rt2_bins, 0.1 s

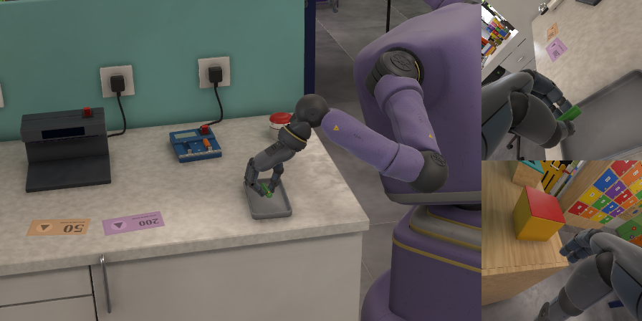R 479 31 263, 0 0 -100, 100 0 0, 83, tips 17 -11 104, 26 92 107, 7 92 107. L 235 677 57, 1 0 -100, -62 -78 0, 8, tips 17 -29 105, 26 -53 106, 7 -53 106. Camera -619 1952 915, 52 -72 -46, -82 -57 -3

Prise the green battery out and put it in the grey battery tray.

0 128 128 128 128 128 128 0 128 128 128 128 128 128 128 128 128 128 128 127 128 128 128 255 128 128 128 128 128 128 128 128 128
